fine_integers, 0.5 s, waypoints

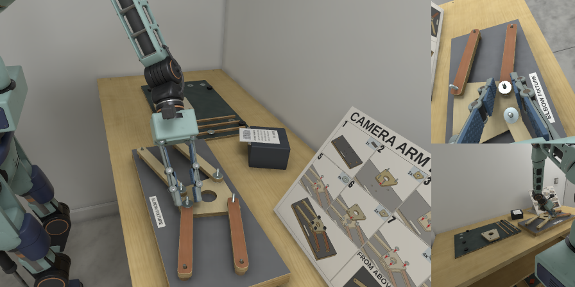R 448 -401 83, 0 -70 -72, -100 0 0, 31. Base. Camera 302 -897 541, 33 78 -53, 93 -36 5
44806,-40107,8273,17684,-17695,7123,3053,0,0,0

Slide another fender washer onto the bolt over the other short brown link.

46060,-37717,12115,16577,-19023,6298,3050,-11,12,-4
